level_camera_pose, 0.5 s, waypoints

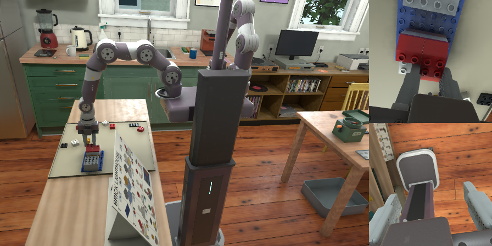R 240 564 1558, 0 100 0, 96 0 28, 94. L -417 796 1113, -1 100 0, -98 -1 -19, 30. Base. Camera 866, 4 50 87, 100 -8 0
R560641640500600500596500528094 L396699528499600500402499481030 B500500500

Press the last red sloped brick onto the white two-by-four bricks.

R559641639500600500596500528094 L396699528499600500402499481044 B500500499
